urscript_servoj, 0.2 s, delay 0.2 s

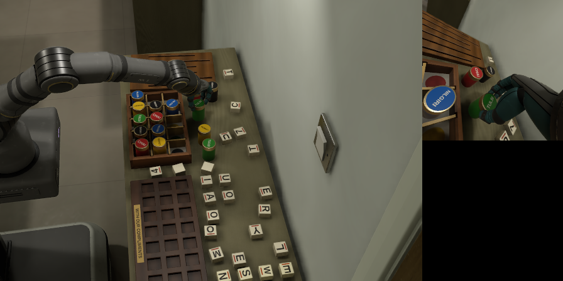R joints 24 42 39 86 -4 28 -36, 595 106 76, 0 1 -100, 77 63 0, 33, tips 12 16 105, 18 61 106, 4 61 105. Torso joints 489. Base. Camera 409 -987 1139, 14 66 -74, 98 -17 3
servoj([0.4200, 0.7395, 0.6740, 1.5041, -0.0717, 0.4917, -0.6334])
rq_move(151)
set_thumb([0.012, 0.016, 0.105])
set_index([0.018, 0.061, 0.106])
set_middle([0.004, 0.061, 0.105])
set_torso([0.489])
set_base([0.000, 0.000, 0.0000])

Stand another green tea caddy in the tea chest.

servoj([0.4851, 0.5010, 0.7756, 1.6758, 0.0119, 0.5354, -0.5978])
rq_move(199)
set_thumb([0.013, 0.027, 0.103])
set_index([0.017, 0.052, 0.104])
set_middle([0.003, 0.057, 0.104])
